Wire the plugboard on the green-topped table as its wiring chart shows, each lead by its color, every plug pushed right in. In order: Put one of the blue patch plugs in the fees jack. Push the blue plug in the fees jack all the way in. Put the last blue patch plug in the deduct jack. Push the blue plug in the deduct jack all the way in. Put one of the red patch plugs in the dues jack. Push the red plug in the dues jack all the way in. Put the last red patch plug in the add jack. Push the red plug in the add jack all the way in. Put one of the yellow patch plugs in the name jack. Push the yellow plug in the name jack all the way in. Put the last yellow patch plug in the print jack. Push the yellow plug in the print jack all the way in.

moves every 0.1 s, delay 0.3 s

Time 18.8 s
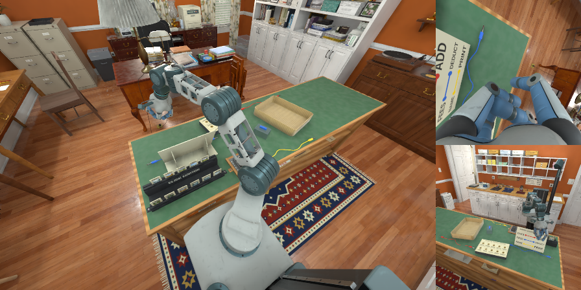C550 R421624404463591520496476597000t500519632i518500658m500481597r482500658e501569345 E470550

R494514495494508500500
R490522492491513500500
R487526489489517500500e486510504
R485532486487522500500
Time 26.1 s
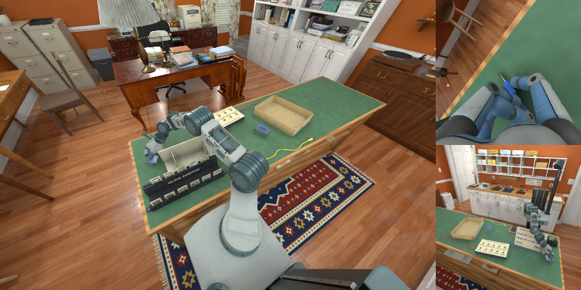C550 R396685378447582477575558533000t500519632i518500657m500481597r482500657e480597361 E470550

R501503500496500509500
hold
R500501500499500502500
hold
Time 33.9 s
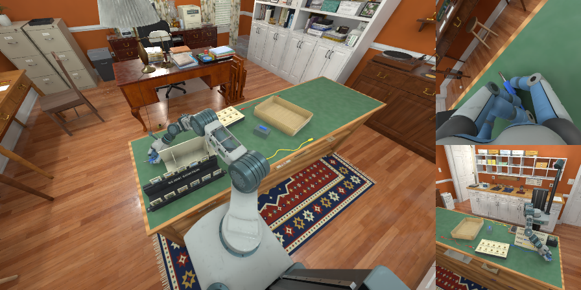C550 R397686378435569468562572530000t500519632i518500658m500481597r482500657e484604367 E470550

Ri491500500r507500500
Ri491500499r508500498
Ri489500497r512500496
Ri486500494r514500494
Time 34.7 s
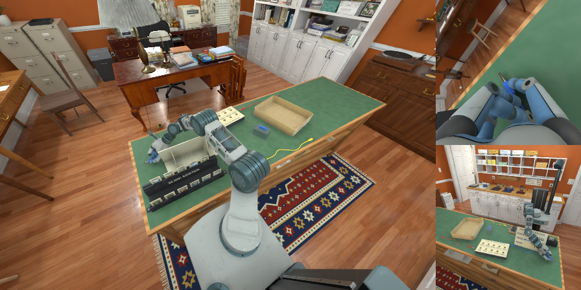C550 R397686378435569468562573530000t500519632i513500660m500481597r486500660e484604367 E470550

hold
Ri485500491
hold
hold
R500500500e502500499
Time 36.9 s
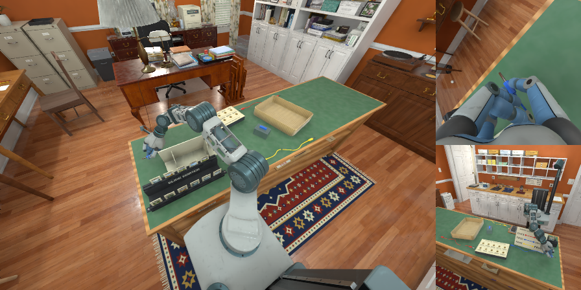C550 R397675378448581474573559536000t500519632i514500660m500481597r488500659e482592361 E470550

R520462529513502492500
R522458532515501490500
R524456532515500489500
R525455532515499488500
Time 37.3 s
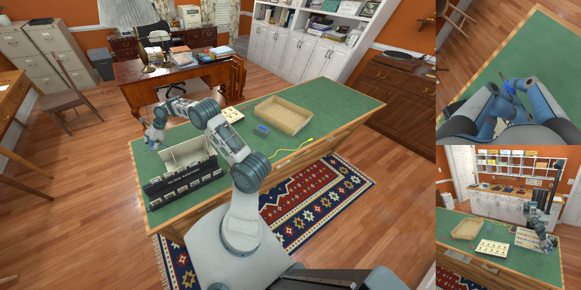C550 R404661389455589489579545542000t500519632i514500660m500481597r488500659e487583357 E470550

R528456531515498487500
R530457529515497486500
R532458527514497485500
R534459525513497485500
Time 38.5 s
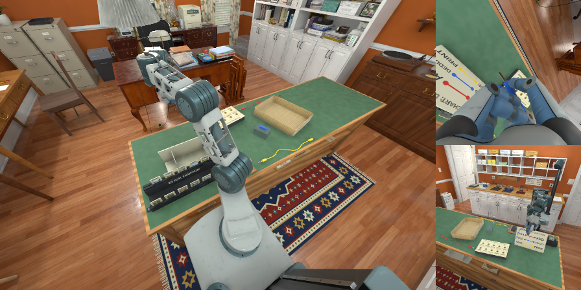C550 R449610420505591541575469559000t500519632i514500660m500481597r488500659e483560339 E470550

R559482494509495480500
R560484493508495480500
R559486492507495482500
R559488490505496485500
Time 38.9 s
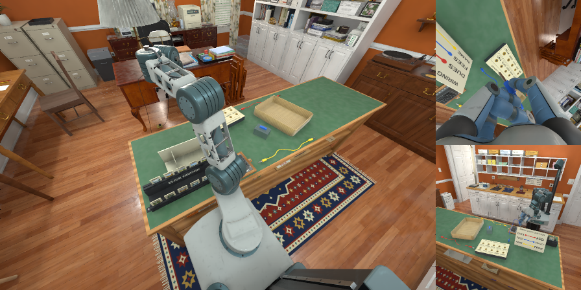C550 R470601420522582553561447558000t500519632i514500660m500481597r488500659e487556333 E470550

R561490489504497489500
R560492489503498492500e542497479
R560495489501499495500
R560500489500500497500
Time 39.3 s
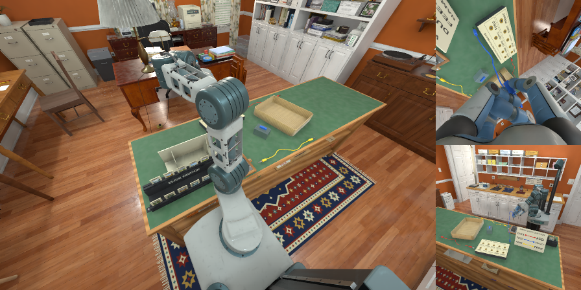C550 R498594416536570562542429556000t500519632i514500660m500481597r488500659e505551321 E470550

R558509491
R552520496500500499500
R531536506
R506548516
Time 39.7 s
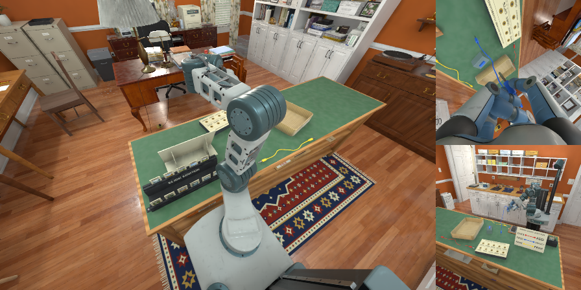C550 R519593412539567563538426555000t500519632i514500660m500481597r488500659e518552314 E470550

R484552522
R472550524
R465547524
R461546525
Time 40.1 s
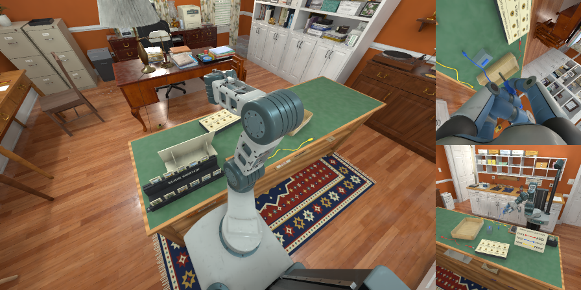C550 R528610417539567563537426556000t500519632i514500660m500481597r488500659e524551314 E470550

R460544525
R460543525
R458542525
R457542525
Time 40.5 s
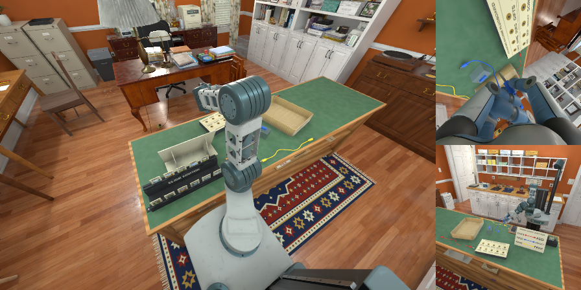C550 R516627425539567563537426556000t500519632i514500660m500481597r488500659e514552326 E470550

R457542525
R458541524
R463538520
R470535516
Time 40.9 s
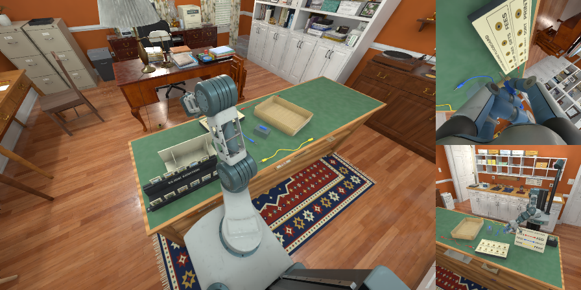C550 R498646437539567563537426556000t500519632i514500660m500481597r488500659e492562346 E470550

R482529509
R492524504
R498514500
hold
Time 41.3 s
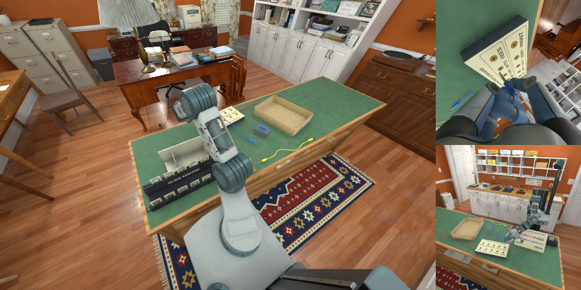C550 R487659443539567563537426556000t500519632i514500660m500481597r488500659e482571354 E470550

hold
hold
hold
R500507501501500500500
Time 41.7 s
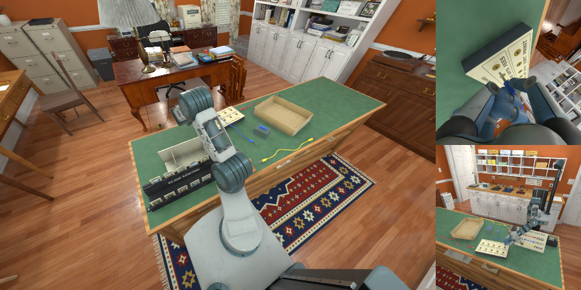C550 R486663444539567563537426555000t500519632i514500660m500481597r488500659e479574357 E470550

R501512501
R500513501501500500500
R500509500
R500508500
R500508500
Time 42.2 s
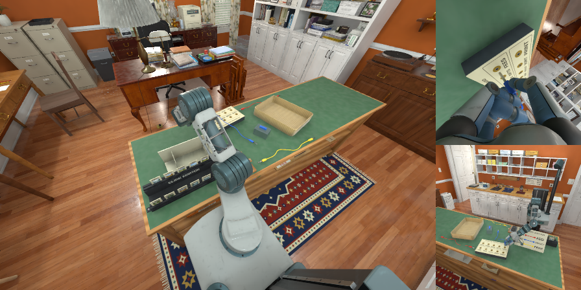C550 R486666444539566564537425555000t500519632i514500660m500481597r488500659e479576358 E470550

R500509500
R500508500
hold
hold
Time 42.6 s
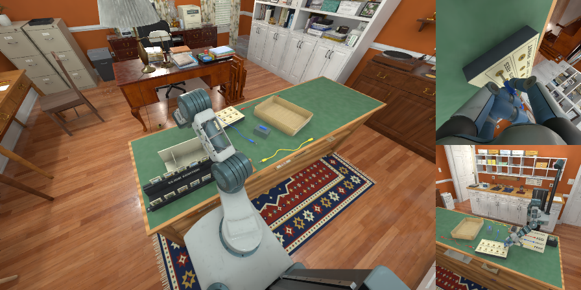C550 R486669444539566564537425555000t500519632i514500660m500481597r488500659e478578359 E470550

R500502500
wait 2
Ri508500500r491500500
Ri509500500
Ri509500500
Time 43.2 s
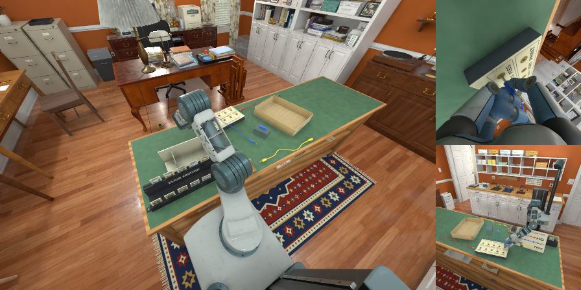C550 R486670444539566564537425554000t500519632i514500660m500481597r488500659e477579360 E470550

Rr491500500
Ri501500499r496500499
Rr498500499
Ri498500498r501500499
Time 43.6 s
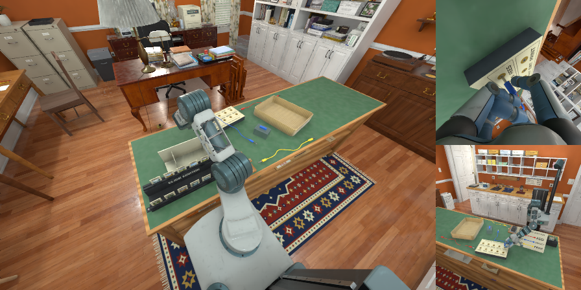C550 R486671444539566564537425555000t500519632i522500659m500481597r481500659e477579359 E470550

Ri499500499
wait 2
R499500498
R498497497
R499493498499500499500
R501491501
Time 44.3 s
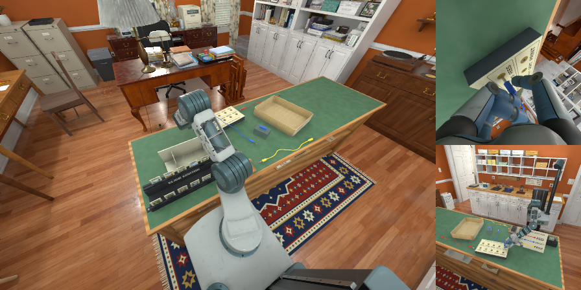C550 R486671444539566564537425555000t500519632i522500658m500481597r478500658e477578359 E470550

R503491504498500499500
R504491506
R504495506499500499500
R503498505
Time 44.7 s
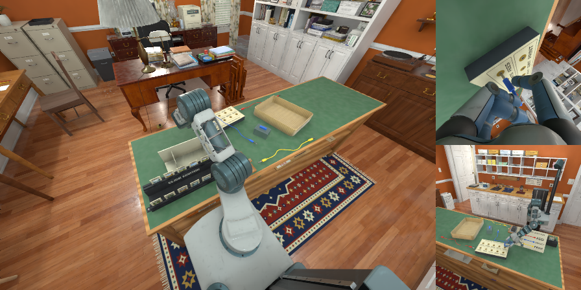C550 R486668443539566564537425555000t500519632i522500658m500481597r478500658e478577358 E470550

hold
hold
R500501500
hold
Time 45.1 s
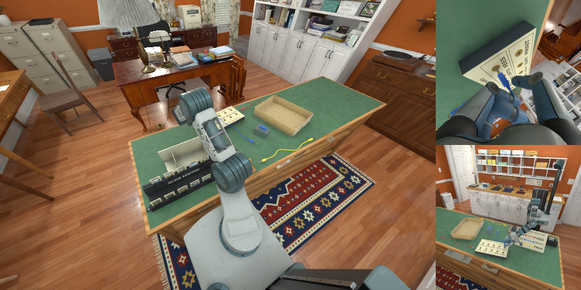C550 R487665446540567563536426556000t500519632i522500658m500481597r478500658e479576359 E470550

hold
Ri490500499r510500499
hold
Ri489500499r510500499
Ri490500497r511500497
hold
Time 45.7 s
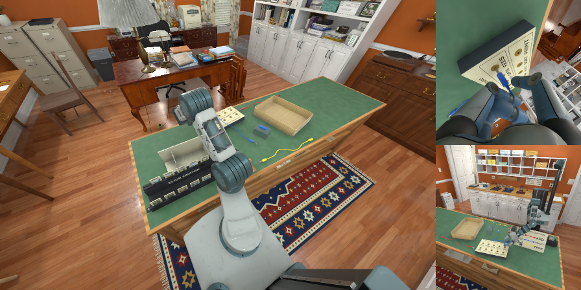C550 R487665446540567563536426556000t500519632i518500658m500481597r482500657e479576359 E470550

Ri491500496r509500497
Ri487500494r513500494
Ri485500493r515500493
Ri484500492r516500491
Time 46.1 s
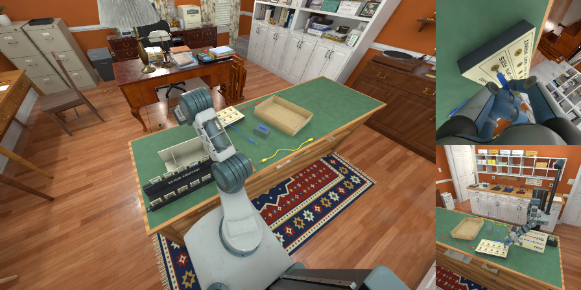C550 R487665446540567563536426556000t500519632i511500657m500481597r490500657e479576359 E470550

Ri483500490r518500489
Ri481500488r519500488
hold
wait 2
R499502499
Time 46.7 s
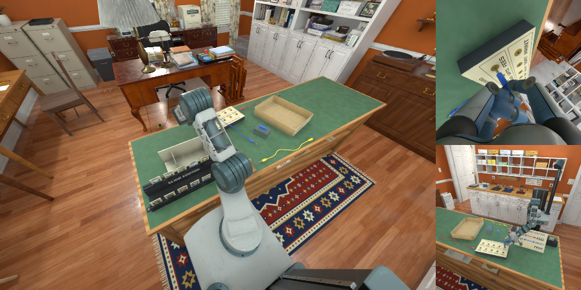C550 R487665446540567563536426556000t500519632i510500657m500481597r491500657e479576359 E470550

R498503499
R498506499
R499508499
R500510499
R500510500i492500495r507500495
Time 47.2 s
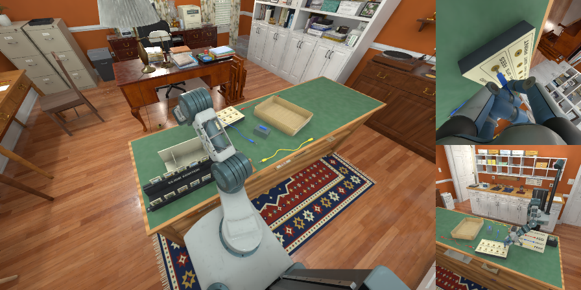C550 R487665446540567563536425556000t500519632i510500657m500481597r491500657e479576359 E470550

R500511500i489500493r510500493
R500513500i485500491r513500492
Ri482500488r517500489
Ri482500489r517500490
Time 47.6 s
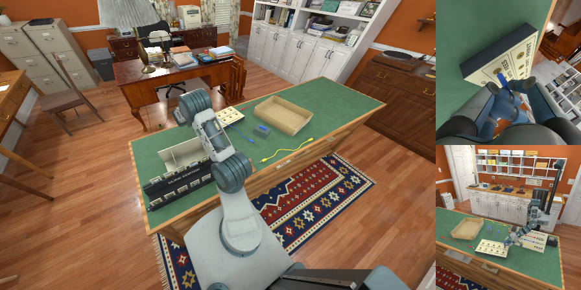C550 R487667446540566563536425556000t500519632i510500657m500481597r490500657e478578360 E470550

hold
hold
R500511499
R500516499
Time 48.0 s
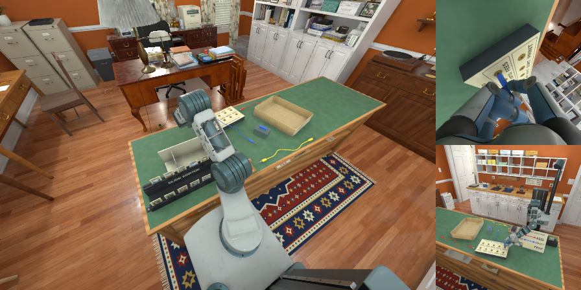C550 R487669446540566563536425556000t500519632i509500656m500481597r490500656e478579360 E470550

R500518499
R500518499
R500518498
R499516498i493500498r507500498
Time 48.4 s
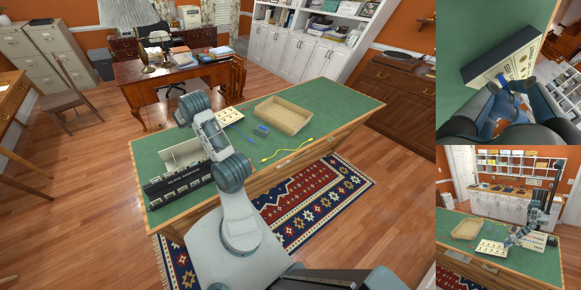C550 R487670446540566564536425555000t500519632i509500656m500481597r490500656e477580361 E470550

R499509498i490500497r511500497
R499501499i488500496
R500499499i486500493r513500495
R500499500i482500490r517500491
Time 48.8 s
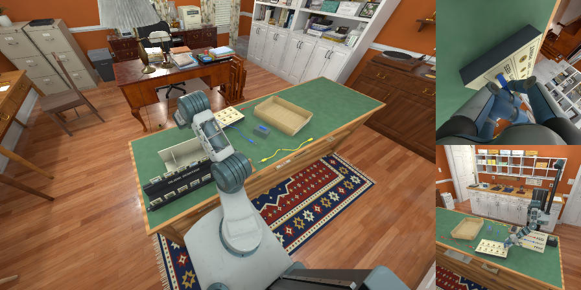C550 R486671446540565564536424554000t500519632i510500656m500481597r490500656e476580362 E470550

R500499500i482500489r518500489
hold
R500501500
R500502500
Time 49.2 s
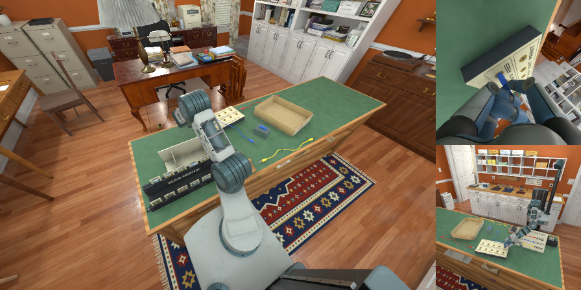C550 R487670445540567563536426556000t500519632i510500658m500481597r491500658e477579360 E470550

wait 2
Ri494500495r505500495
Ri493500495r505500496
R500502499i492500494r506500495
R500502499i488500492r510500493
Ri485500490r514500491
Ri481500488r518500489
hold
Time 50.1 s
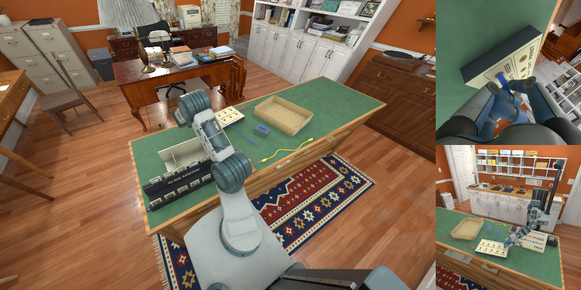C550 R487670445540567563536425556000t500519632i510500657m500481597r490500657e477579360 E470550

hold
Ri509500500r491500500
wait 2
Ri509500500r491500500
Ri503500501r497500501
R500501500i500500501r500500501
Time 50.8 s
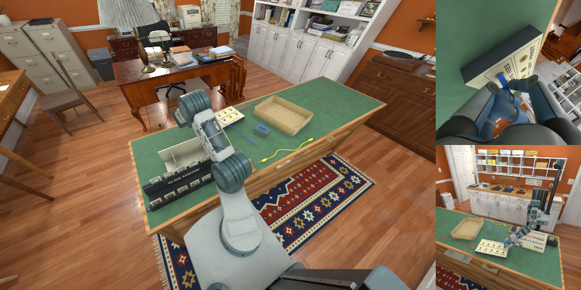C550 R487670445540567563536426556000t500519632i514500656m500481597r486500656e477579360 E470550

hold
Ri498500501r502500501
hold
hold
